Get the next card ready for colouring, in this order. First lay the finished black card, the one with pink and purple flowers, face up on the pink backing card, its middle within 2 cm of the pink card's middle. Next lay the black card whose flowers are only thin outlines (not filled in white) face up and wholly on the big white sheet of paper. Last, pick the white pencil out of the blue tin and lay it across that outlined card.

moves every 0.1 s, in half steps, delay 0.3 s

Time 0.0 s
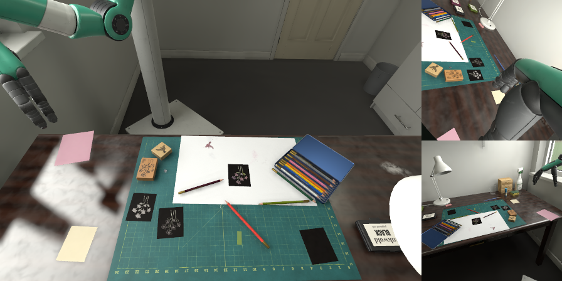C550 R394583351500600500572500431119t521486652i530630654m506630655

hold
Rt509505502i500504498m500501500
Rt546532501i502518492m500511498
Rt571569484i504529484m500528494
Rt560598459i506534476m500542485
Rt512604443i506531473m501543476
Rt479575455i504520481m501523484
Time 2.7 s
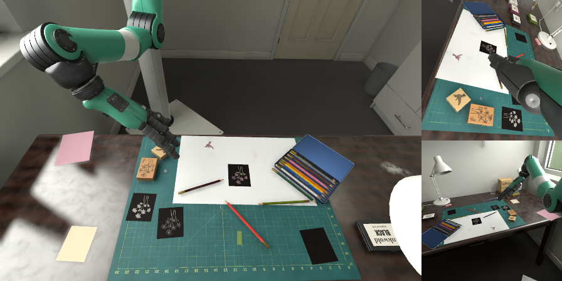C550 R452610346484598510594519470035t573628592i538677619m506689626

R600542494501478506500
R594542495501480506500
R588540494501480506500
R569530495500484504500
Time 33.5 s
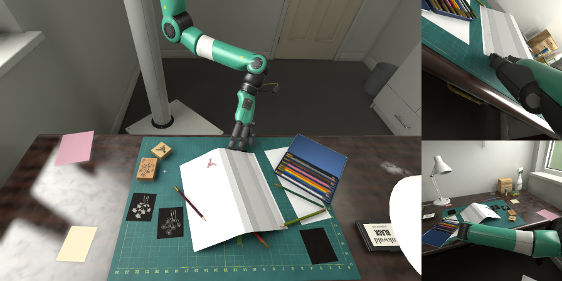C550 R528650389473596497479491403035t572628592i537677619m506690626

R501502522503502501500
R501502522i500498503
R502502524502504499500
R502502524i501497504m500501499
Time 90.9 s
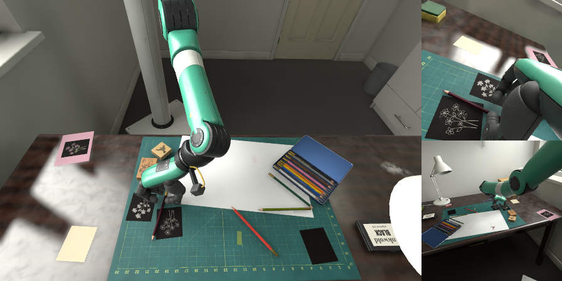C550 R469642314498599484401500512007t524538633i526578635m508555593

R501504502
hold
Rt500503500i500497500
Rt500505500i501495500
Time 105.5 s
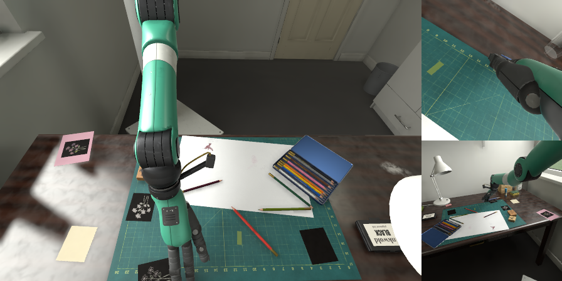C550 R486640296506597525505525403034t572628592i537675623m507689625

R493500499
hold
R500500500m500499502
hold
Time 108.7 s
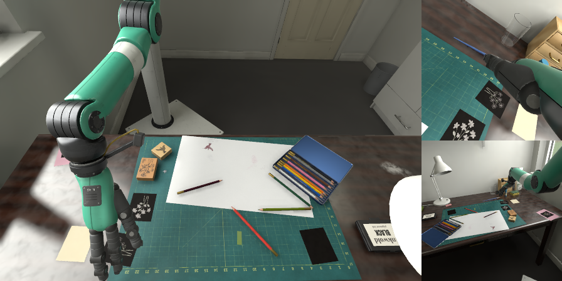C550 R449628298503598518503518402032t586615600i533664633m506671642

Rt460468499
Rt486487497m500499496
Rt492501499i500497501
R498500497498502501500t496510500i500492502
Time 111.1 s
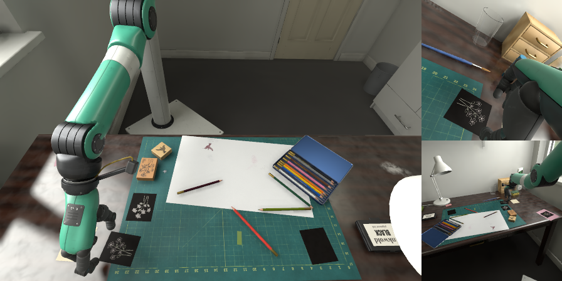C550 R438635285500600500484500401040t520516647i522599647m508554593

R500532500
R500526500t501502496i501498495
R500518500t500502500i500498500m500500499
R501512502t500504500i500496500m500500496
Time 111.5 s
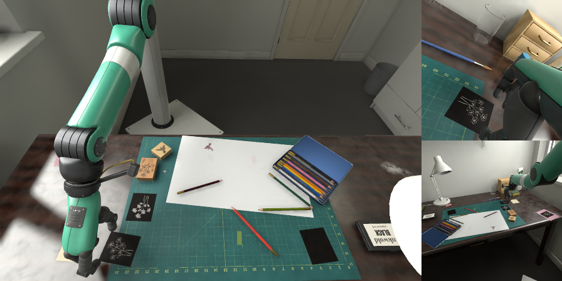C550 R438639285500600500484500401040t522516646i522599647m508554593

R501508502t501504493i501497494m501500500
R500514504t500503499i500499499m500500501
Rt501504499i500499499m500500498
Rt501504499i501497499
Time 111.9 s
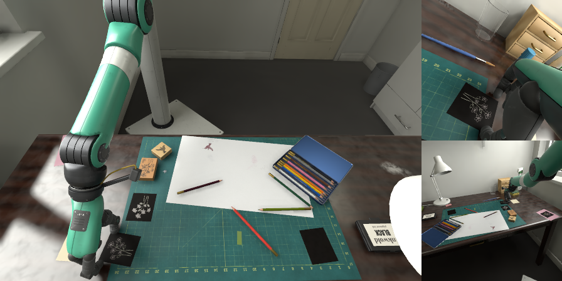C550 R438642284500600500484500401038t522517645i522597646m508554591

R499508503m500500496
Rm500500496
R501502502m500500496
R501500502m500500496
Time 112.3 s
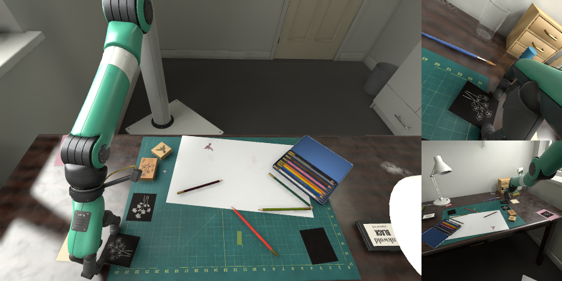C550 R438643285500600500484500401033t523520641i523594642m508554589

R501498502m500500496
R500496500i500497499
R500492500m500501498
R500486500t500502499
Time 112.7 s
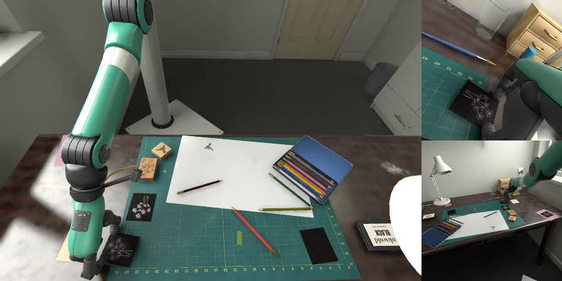C550 R438643285500600500484500401033t523521640i524595641m508555585

R500484500
R500482500i500499499m500500499
R500480500
R500480500t501498496i500502497m500499512
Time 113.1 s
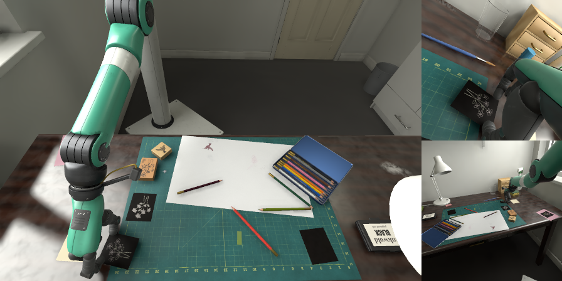C550 R438642285500600500484500401029t523524639i524592640m508555581

R500488500t501498499i500503500m500499512
R501496502t501501499i500500499m500500506
Rt500499500i500501500m500500502
Rt500502499i500498499m500500499
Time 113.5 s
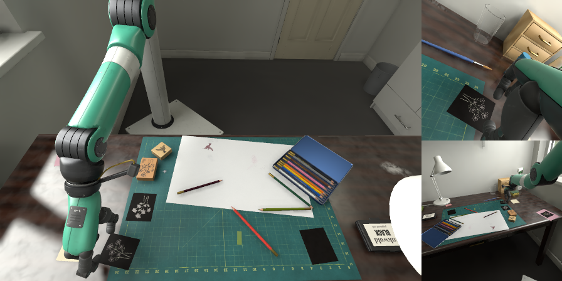C550 R438638285500600500484500401028t523524638i524591639m509554584

Rt500502499i500498499m500500496
Rm500500496
Rm500500497
R499502498500502500500t500500502i500500502
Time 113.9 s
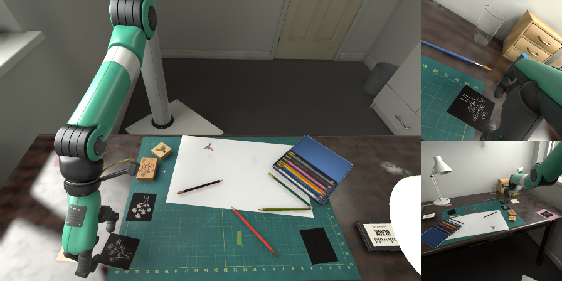C550 R439637285500600500484500401028t524524636i524592638m509554591

R498504497500504500500t499496508i498505507m500500503
R496504498500504500500t496491512i498506510m500500505
R496504498500506500500t495491510i498508509m500500505
R496504498t498495504i499505505
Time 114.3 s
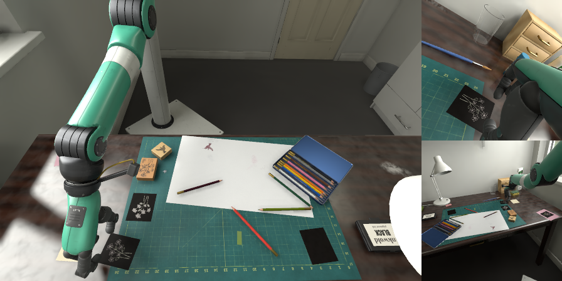C550 R438637285500600500483500401027t524525637i524591639m509554587

R499504498t500498500i500502500
R499504498t501500497
R500506500t501500498
R501512502
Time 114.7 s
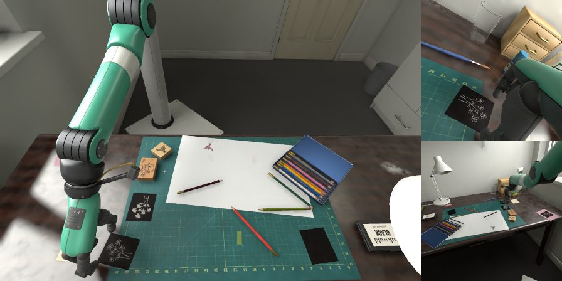C550 R438639284500600500480500402041t520516648i522600649m509554593

R500514500t501500500
R500514500
R500512500
hold
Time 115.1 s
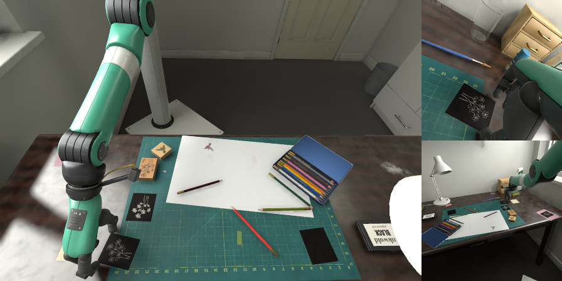C550 R438641284500600500480500402040t521516646i522600648m509554593

hold
R501506502498500501500
R499508503494500501500t501503496i501497495
R499510503t500503500i500498500
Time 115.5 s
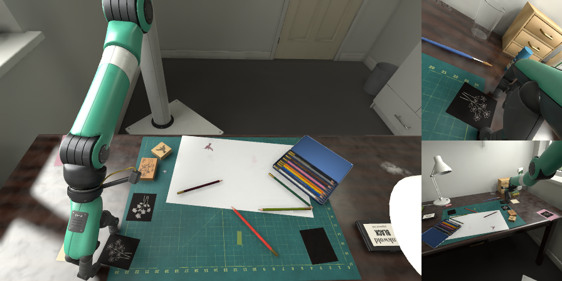C550 R438642284500600500480500402041t522516646i522600648m509554593

R499514503t500505500i500496500m500500497
R501512502t500505499i500496499m500499496
R500516504t501505498m500500496
Rt501505499m500500496
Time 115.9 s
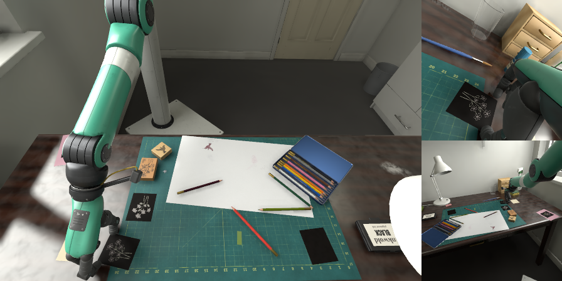C550 R438642284500600498480498402039t522517644i522598646m509554593

Rt501503500m500500496
Rm500500496
Rt501503500m500500496
R500512504t501503499i500499499
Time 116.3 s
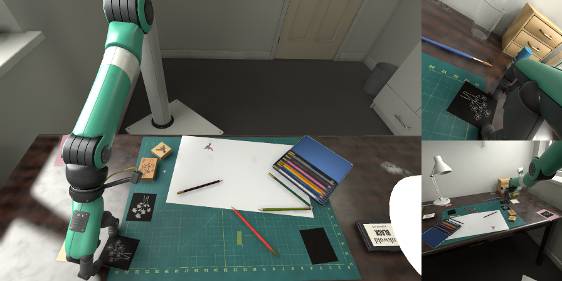C550 R438643284499600498480498402033t522520643i523594644m509554587

Rm500501497
hold
Ri500499499
hold
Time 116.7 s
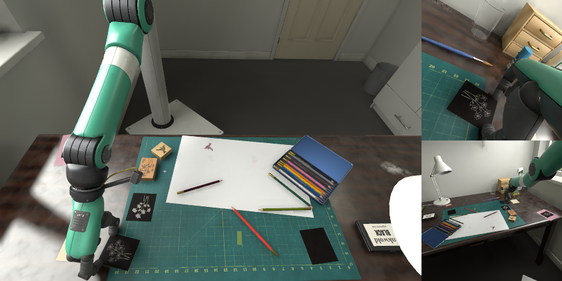C550 R438643284499600498480498402033t522520642i523593644m509554582

Rt501504499
hold
R499506503
R499502503i500499499
R501498502
R500494500
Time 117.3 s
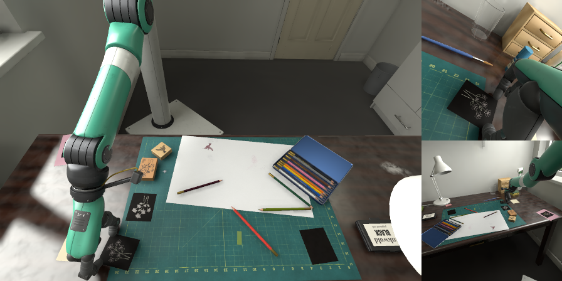C550 R438643284499600498480498402033t522520641i523593642m509555581

R500492500t501501499
R500490500i500500499
R500486500t502500493i501500493m500499512
R500482500t500499499i500502500m500499511
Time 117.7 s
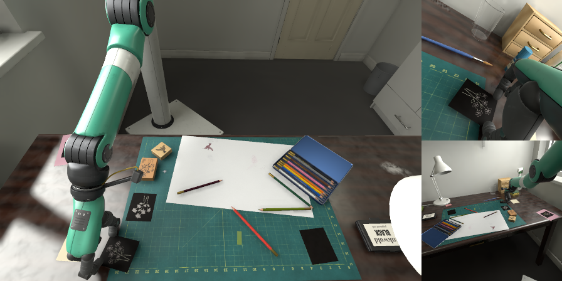C550 R438643284499600497480497402029t522524640i524592641m509555581

R500478500t500499497i500502498m500500509
R500478500t500499500i500500499
R500486500t500502499i500497497m500500498
Rt500499500i500501500m500500501
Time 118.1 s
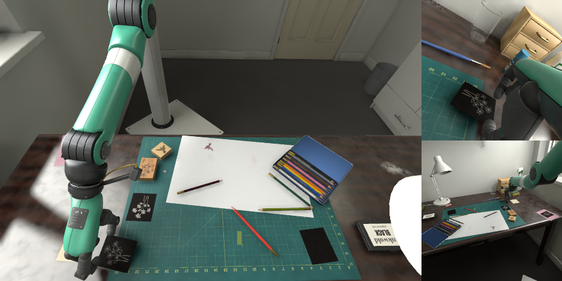C550 R438640284499600497480497402028t524524636i524592638m509554590

Rt500502499i500499500m500500499
R501498502t499496504i499505505m500500502
R506490510503496498500t496492512i497510514
R510484522509492495500t498487516i498511516
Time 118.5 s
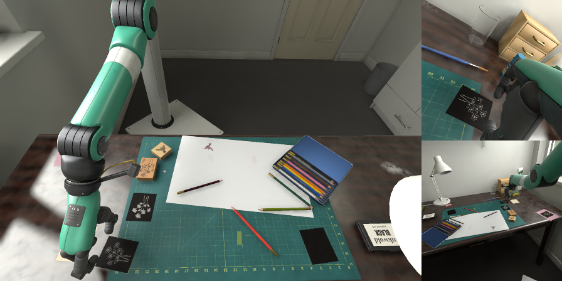C550 R438637284499600497480497402028t524524636i524591637m509554591

R513478532513492495500t502490512
R516474537515490494500t502494506i500504504
R515476531513490495500t501496502
R510484522510492497500t501499500
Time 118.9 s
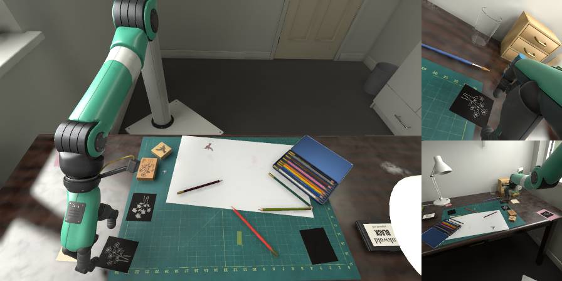C550 R439634287502600501484502401045t521513650i521604653m509554593

R507492512t501499500
Rt498500500
R502500499502500499500
hold
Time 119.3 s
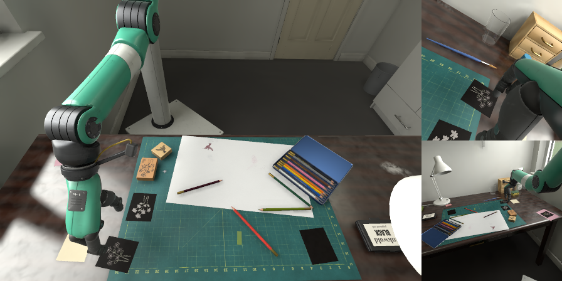C550 R442630293504600509490509401051t523509654i521607655m509554593

hold
Ri500501500
Rt520509501i501512498m500501507
Rt554538493i505536491m498514538
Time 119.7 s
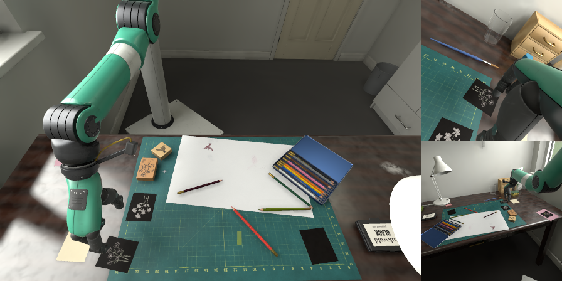C550 R443630294504599510491511401051t521509654i521607655m509554593

Rt567568473i509554477m496566560
Rt544587451i513552470m498619532
Rt501582445i511530478m500616489
Rt481552463i507513488
Rt485522483i503506494
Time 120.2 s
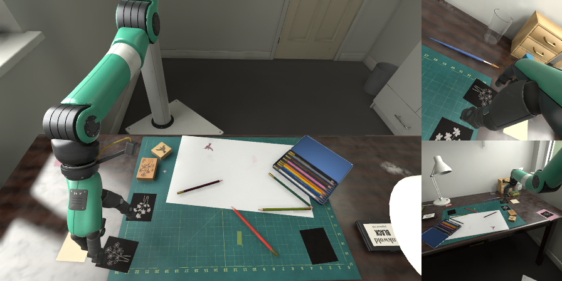C550 R443630294504599510490511401044t576544647i526644645m506573638

Rt490507496m500506494
R502500503t493504500i500501498m500502498
R510502517506500499500
R521508537511500496500i500500499
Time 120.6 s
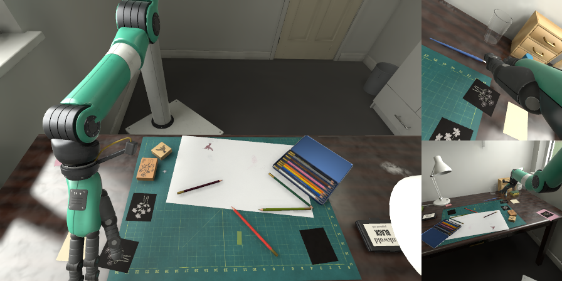C550 R443630294504599510490510401037t579624592i537676621m506688628

R533512555516498496500
R543516568520498495500
R540518562520500495500t500500499
R530520549516500496500
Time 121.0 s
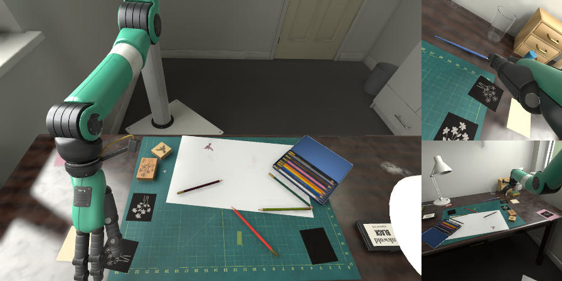C550 R445631298506599514491515402035t573628592i538677619m506690626

R516524528510498497500t499500500
R505530513t500500501
R499518514
R496506525
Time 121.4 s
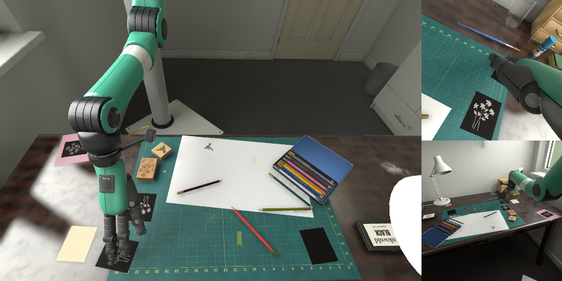C550 R453634312509596527492527404035t572628591i538677619m506690626

R494502531
R494498526t501500500
R496482514m500498502
R496464498502498499500t501500499
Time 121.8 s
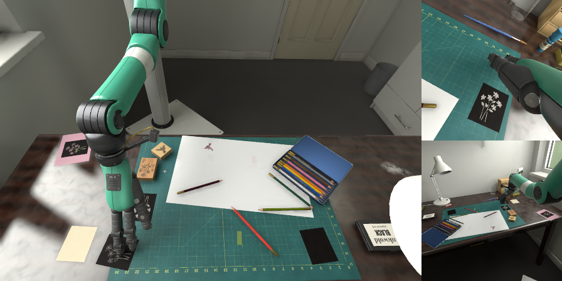C550 R454638316509596528493528404036t573628592i538677619m506691624

R490458471502490499500
R484462452502484499500t498501500m500501500
R485470453502486499500
R489480465500490500500
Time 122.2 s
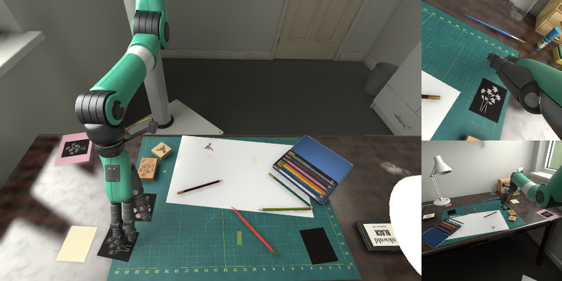C550 R453634319509596528494529404035t574627592i538677619m506689626

R494490481498494501500t501500500m500500499
Rm500499500
Rt501499500
hold
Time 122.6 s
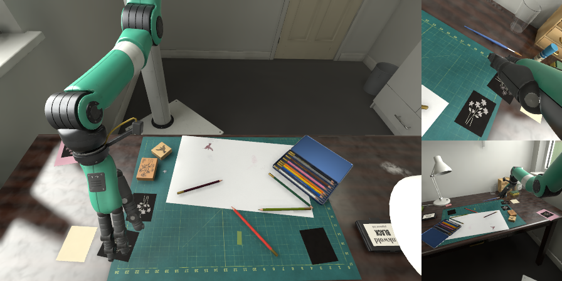C550 R450628310507595530504530405035t573628592i538677619m506690626

Rt499500500i500500501
Rt512491505i497494507m500491509
Rt526461525i491480520m499448529
R500500500t516426547i487470525m500391512
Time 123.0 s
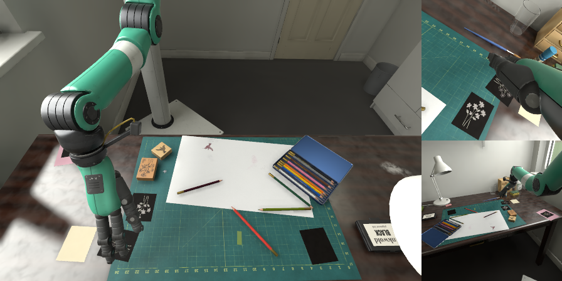C550 R449627309506595529504529404036t574627592i538677619m506689626

Rt474399555i489462524m502385464
Rt429399536i493473514m503427442
Rt438436515i497484507m502477460
Rt460470499m501496487
